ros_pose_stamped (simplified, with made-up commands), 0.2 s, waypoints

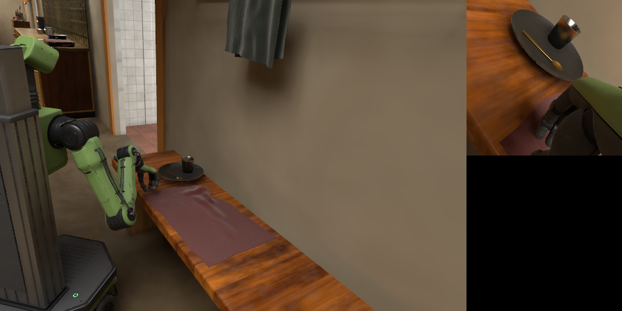R 373 -276 51, -7 -10 -99, 91 -42 -2, 13, tips 15 32 124, 21 61 125, 4 60 125, -12 61 121. Camera -913 -887 796, 92 15 -37, 19 -98 7
pose: {position: {x: 0.3733, y: -0.2760, z: 0.0508}, orientation: {x: 0.842, y: 0.537, z: -0.057, w: 0.024}}
gripper: {position: 0.0134}
thumb: {thumb_x: 0.0149, thumb_y: 0.0324, thumb_z: 0.1242}
index: {index_x: 0.0214, index_y: 0.0614, index_z: 0.1253}
middle: {middle_x: 0.0039, middle_y: 0.0603, middle_z: 0.1253}
ring: {ring_x: -0.0124, ring_y: 0.0609, ring_z: 0.1215}

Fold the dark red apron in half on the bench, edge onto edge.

pose: {position: {x: 0.3752, y: -0.2762, z: 0.0616}, orientation: {x: 0.777, y: 0.615, z: -0.124, w: 0.048}}
gripper: {position: 0.0127}
thumb: {thumb_x: 0.0148, thumb_y: 0.0331, thumb_z: 0.1242}
index: {index_x: 0.0209, index_y: 0.0605, index_z: 0.1253}
middle: {middle_x: 0.0039, middle_y: 0.0601, middle_z: 0.1250}
ring: {ring_x: -0.0124, ring_y: 0.0610, ring_z: 0.1214}
